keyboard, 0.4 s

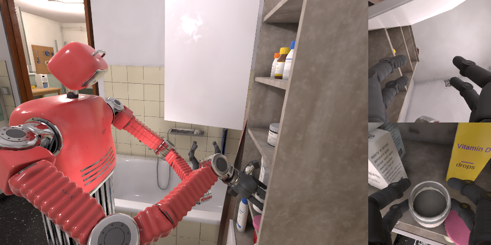R 302 424 544, 83 54 12, 14 0 -99, 53, tips 19 -35 147, 18 34 146, -18 36 147, -18 -36 147. L 99 309 704, 0 -100 0, -100 0 -4, 67, tips 18 41 147, 18 -41 147, -18 -41 147, -18 41 147. Camera 487, 1 29 96, 100 -4 0

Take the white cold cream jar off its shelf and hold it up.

R> a1 middle 0 -1 1 ring 0 1 0 L> x1
